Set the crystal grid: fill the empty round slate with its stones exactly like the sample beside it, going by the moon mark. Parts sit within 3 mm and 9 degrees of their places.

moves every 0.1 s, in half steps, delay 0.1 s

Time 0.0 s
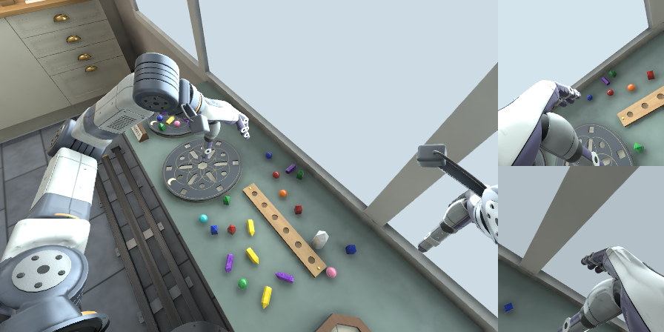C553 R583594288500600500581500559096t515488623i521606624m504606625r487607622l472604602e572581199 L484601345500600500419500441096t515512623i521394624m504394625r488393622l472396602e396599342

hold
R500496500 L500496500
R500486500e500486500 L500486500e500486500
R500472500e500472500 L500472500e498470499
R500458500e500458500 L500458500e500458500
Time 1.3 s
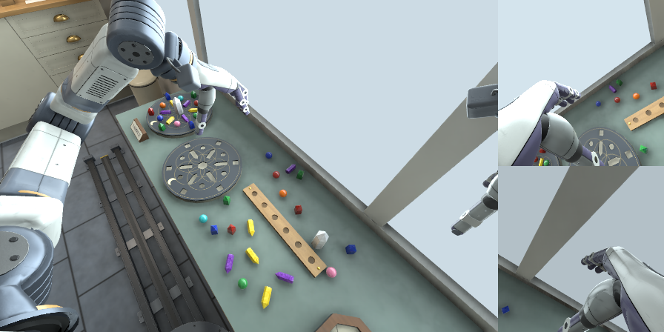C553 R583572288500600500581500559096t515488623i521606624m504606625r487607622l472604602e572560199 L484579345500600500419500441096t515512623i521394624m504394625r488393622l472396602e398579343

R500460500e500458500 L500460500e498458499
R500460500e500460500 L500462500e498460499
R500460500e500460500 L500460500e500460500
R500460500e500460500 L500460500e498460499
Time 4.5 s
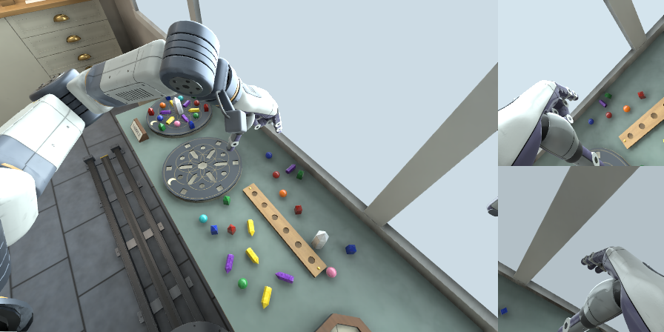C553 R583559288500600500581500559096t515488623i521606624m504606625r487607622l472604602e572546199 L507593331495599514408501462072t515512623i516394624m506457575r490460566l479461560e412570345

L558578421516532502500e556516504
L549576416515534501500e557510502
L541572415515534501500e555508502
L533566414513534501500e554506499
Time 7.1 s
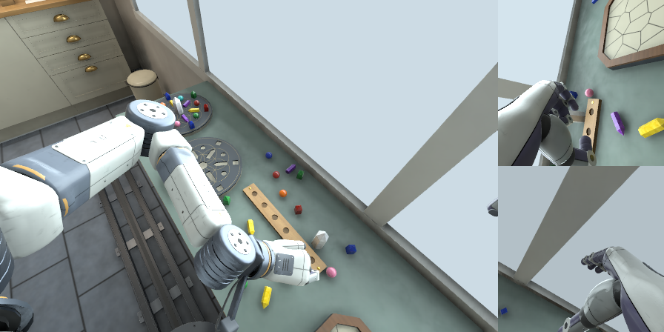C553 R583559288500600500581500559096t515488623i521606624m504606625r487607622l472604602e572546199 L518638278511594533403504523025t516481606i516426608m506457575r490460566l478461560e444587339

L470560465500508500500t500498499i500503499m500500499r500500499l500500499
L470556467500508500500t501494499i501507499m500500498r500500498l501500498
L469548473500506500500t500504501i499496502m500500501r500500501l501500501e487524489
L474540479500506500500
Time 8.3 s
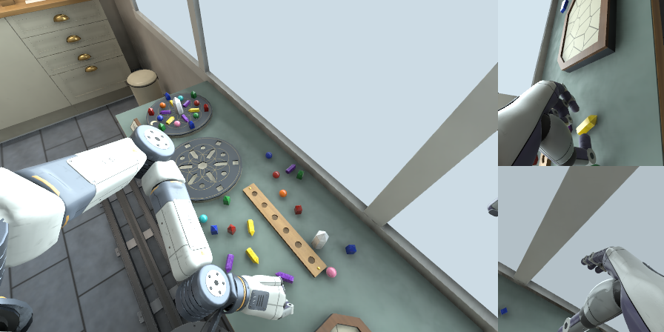C553 R583559288500600500581500559096t515488623i521606624m504606625r487607622l472604602e572546199 L509656270513594532404504529019t517477606i517430607m506457574r490460566l479461559e439598334

L501524503t500494498i501506498m500500499r500500499l500500499
L500514500t500500501i500500501m500500501r500500501l500500501
L500508500t500496499i501506498m500500499r500500499l500500499
Lt500502501i499498501m500500501r500500501l500500501
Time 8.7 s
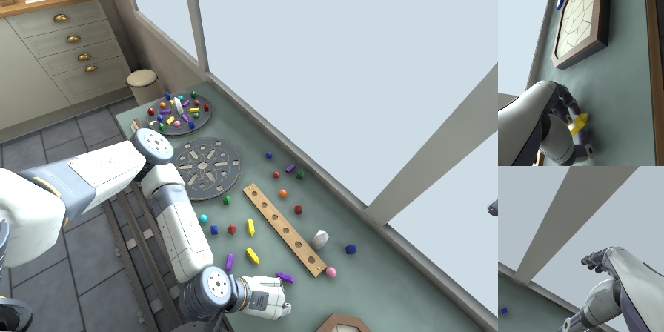C553 R583559288500600500581500559096t515488623i521606624m504606625r487607622l472604602e572546199 L509659270514594532405504529014t516474605i518433607m506456574r490460566l479461559e439599333

Lt501502501i499497501
Lt502503502
hold
Lt502503503i499497502
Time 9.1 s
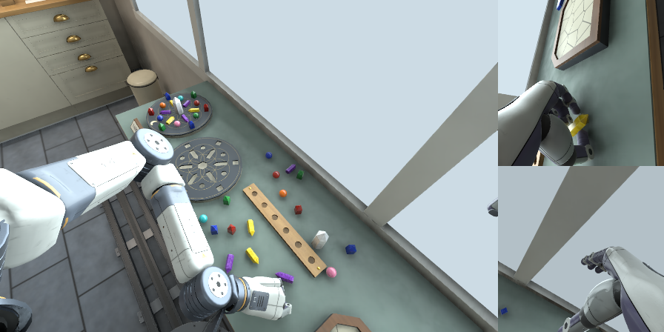C553 R583559288500600500581500559096t515488623i521606624m504606625r487607622l472604602e572546199 L510659270514594532405504530016t516474606i517431607m506456575r490460567l478461560e439599333

Lt501497501i500504501
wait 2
Lt501496500i500505500
hold
Lt501501501i501505501
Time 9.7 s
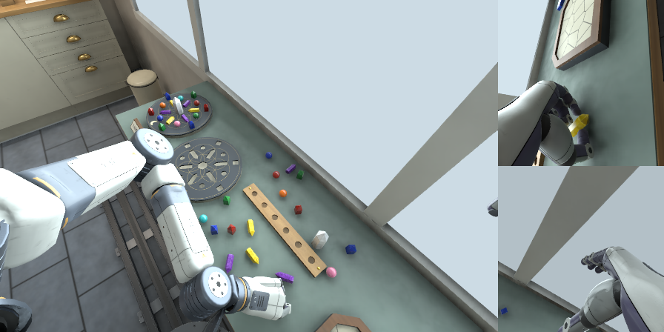C553 R583559288500600500581500559096t515488623i521606624m504606625r487607622l472604602e572546199 L510659270514594532405504530011t516472606i518435607m506456575r490460567l478461560e439599333

Lt501503501i501505501
hold
Li500505500
Li500505500
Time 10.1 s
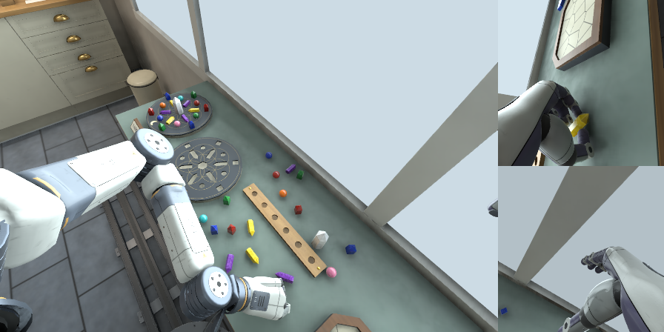C553 R583559288500600500581500559096t515488623i521606624m504606625r487607622l472604602e572546199 L510658270514594532405504529010t517473606i518440608m506456575r490460567l478461560e439599333

hold
Lt501500500i500501500m500500499r500500499l500500499
Lt500498499i500501499m500500497r500500497l501500498
Ll501500497
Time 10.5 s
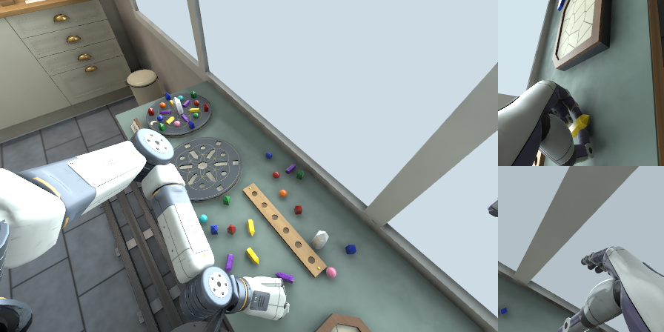C553 R583559288500600500581500559096t515488623i521606624m504606625r487607622l472604602e572546199 L510659270514594532405504529008t517472605i518441607m506456573r490460565l479461559e439599333

Lt501498500i500502500m500500497r500500497
Lm500500497r500500497l500500497
hold
Lt501499500m500500497r500499498l500499498
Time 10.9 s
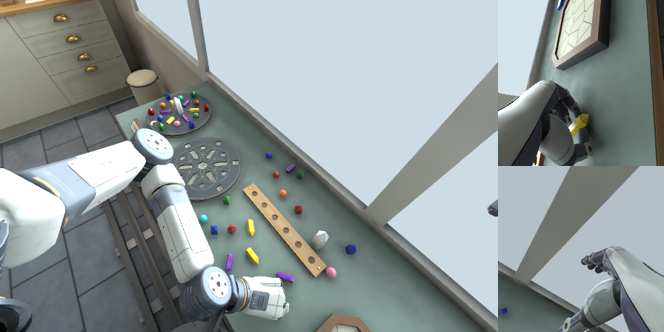C553 R583559288500600500581500559096t515488623i521606624m504606625r487607622l472604602e572546199 L510659270514594532405504529007t517471606i518441607m506456570r490460562l479461556e439599333

hold
hold
L499498502
L499486504
L495466513500504500500
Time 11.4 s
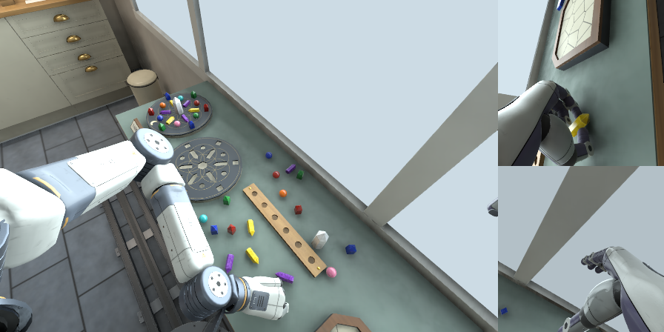C553 R583559288500600500581500559096t515488623i521606624m504606625r487607622l472604602e572546199 L509657270513594532405504530007t518471606i518441608m506456568r490459561l479460555e439598334

L491452524500510500500r500499499e482452531
L481448549500518500500
L471452575500524500500
L463466602499532502500
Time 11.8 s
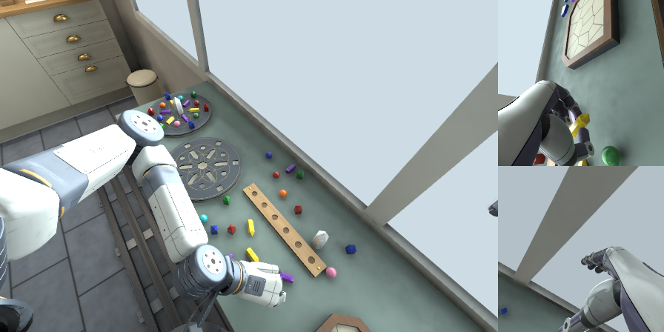C553 R584559288500600500581500559096t515488623i521606624m504606625r487607622l472604602e572546199 L505647282518594530409503542007t518471606i518441608m506456568r490458560l479460555e429585341

L457480614499538502500
L457492612500538500500
L461496603498536499500e418406501
L469498587498530499500
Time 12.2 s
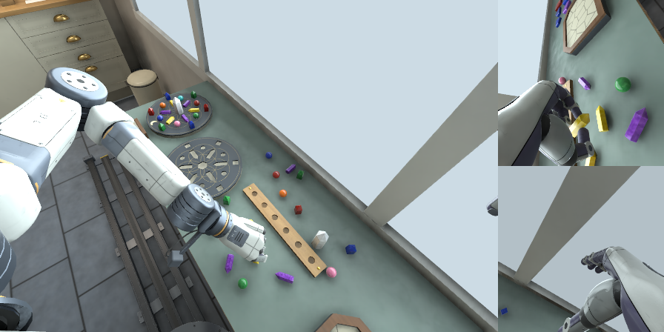C553 R583559289500600500581500559096t515488623i521606624m504606625r487607622l472604602e572546199 L498646301523594525421503562007t518471606i518441608m506456568r490458560l479460555e407564345

L483498562500520500500
L488500536500514500500t499500500
L490502526500510500500
L491500524499510502500
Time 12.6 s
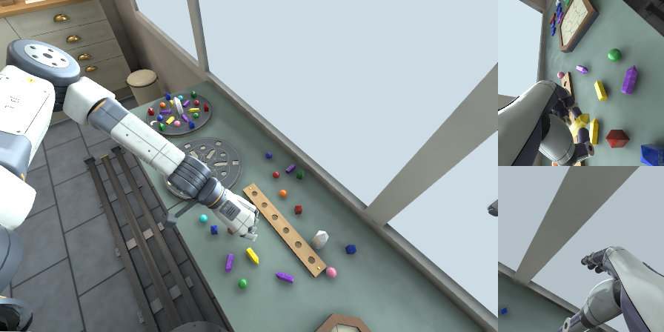C553 R583559288500600500581500559096t515488623i521606624m504606625r487607622l472604602e572546199 L495645311527594522429504571008t517472606i518441608m506456568r490458560l479460555e404555345

L490500526499508502500t500498499i501504498
L491500529502508501500e508468501
L490502531502508501500e494484498
L489502528500508500500e481506495
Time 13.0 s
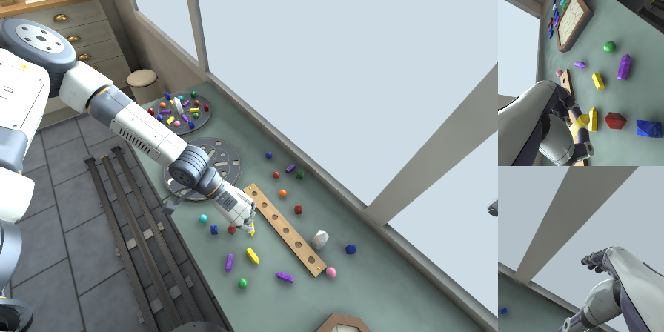C553 R584559288500600500581500559096t515488623i521606624m504606625r487607622l472604602e572546199 L493645316527594521433503574007t517471606i519442608m506456568r490458560l479460555e405549345

L489500530500510500500e469518492
Re501500498 L483500545500516500500e452538486
Re501502498 L477500566500524500500e449542483
L469500582500528500500
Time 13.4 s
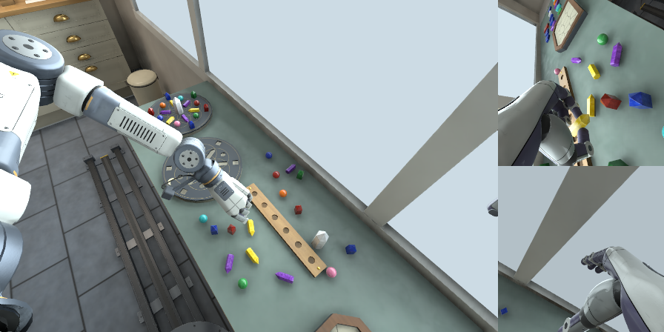C553 R583559288500600500581500559096t515488623i521606624m504606625r487607622l472604602e572546199 L490646325529594518441503581007t517471606i519442608m506456568r490458560l479460555e397555343

L465500598500534500500
L461500614500540500500
L457506625500542500500
L456514627500544500500
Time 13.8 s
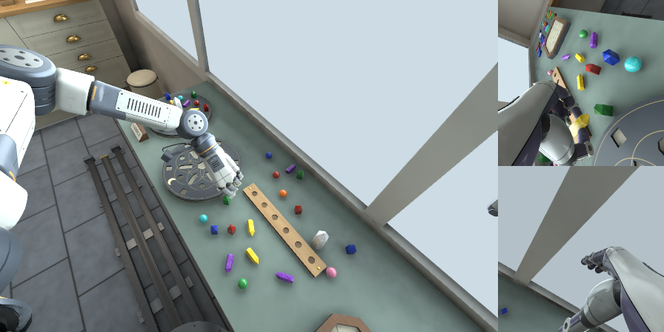C553 R583559288500600500581500559096t515488623i521606624m504606625r487607622l472604602e572546199 L482646347533594510463503593007t517471606i519442608m506456568r490458560l479460555e397557343

L461526614500540500500
L467532597500534500500
L476532568501524503500
L485524546501516503500e539532504
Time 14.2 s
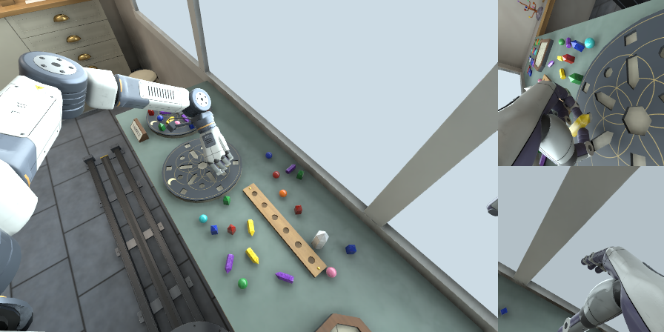C553 R583559289500600500581500559096t515488623i521606624m504606625r487607622l472604602e572546199 L476651366535594501486504599007t517471606i519442608m506456568r490458560l479460555e409563346

L492516521e517524500
hold
hold
L500500500502500501500
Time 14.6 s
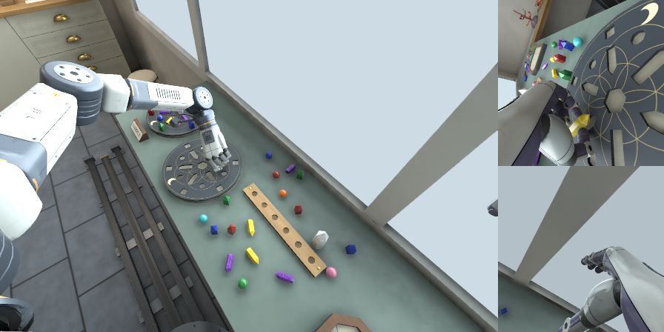C553 R583559288500600500581500559096t515488623i521606624m504606625r487607622l472604602e572546199 L475653369535594500489504599007t517471606i519442608m506456568r490458560l479460555e411566346

hold
L499500502
L497500503500502500500
L494500504
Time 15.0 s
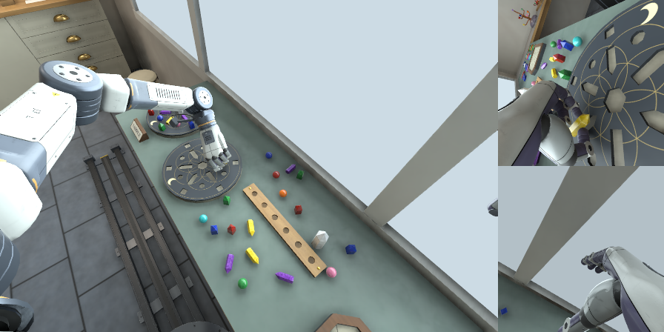C553 R583559288500600500581500559096t515488623i521606624m504606625r487607622l472604602e572546199 L474653369535594500490504599007t517471606i519442608m506456568r490458560l479460555e411566346

Le496510499
L497502501
L498506499
hold
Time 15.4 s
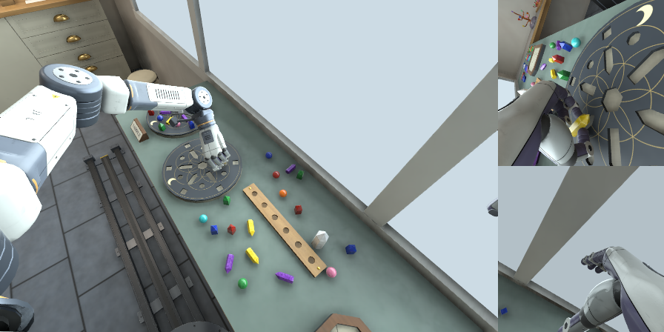C553 R583559288500600500581500559096t515488623i521606624m504606625r487607622l472604602e572546199 L474653370535594500490504599007t517471606i519442608m506456568r490458560l479460555e410567345

L500504500
L500504500
hold
hold
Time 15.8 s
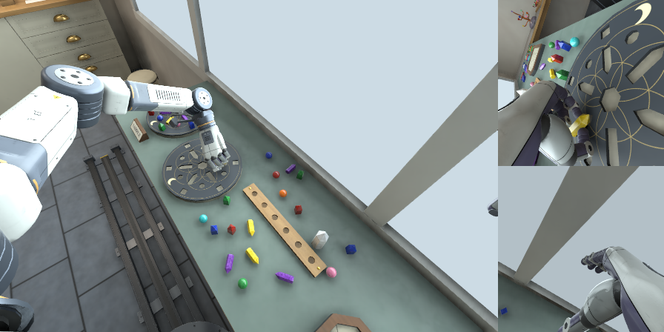C553 R583559288500600500581500559096t515488623i521606624m504606625r487607622l472604602e572546199 L474654370535594500490504599007t517471606i519442607m506456568r490458560l479460555e411568345

L500500500i500502499
Lt500499500i500501500
Lt500501500i500499500
Lt500503500i500497500
Lt500506501i500496500
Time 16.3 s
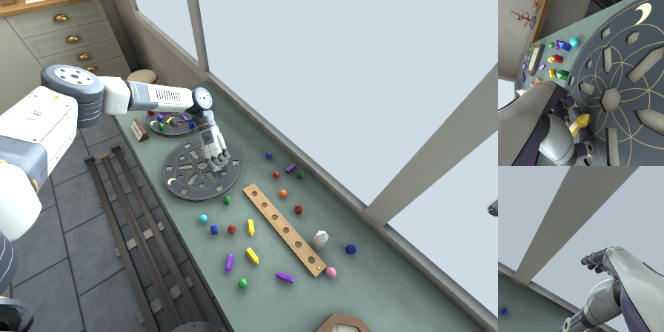C553 R583559288500600500581500559096t515488623i521606624m504606625r487607622l472604602e572546199 L474654370534594500490504599008t517471607i518441608m506456568r490458560l479460555e411567345

Lt499510499i498485499m500500502r500500502l500500502
Lt498510501i498487500m500500504r500502503
Lt497509501i498491500m500500505r500501504l500500503
L500500500t500501500m500500504r500501503
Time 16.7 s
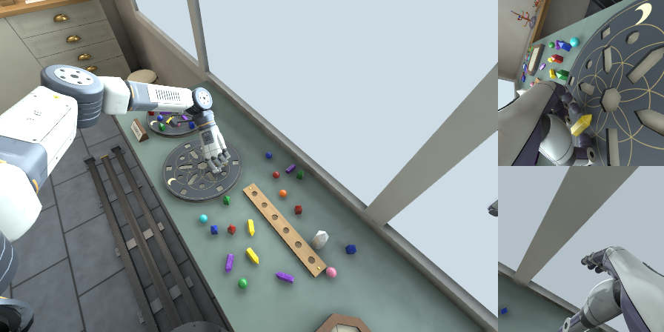C553 R583559288500600500581500559096t515488623i521606624m504606625r487607622l472604602e572546199 L474654370534594500490504599026t515482607i517427608m506457571r490460563l478460557e411567345

L501492498t501498500l500500502
L504484495t502496499r500500502
L512472481500504500500t501498500m500500501
L521464461500506500500l501501501
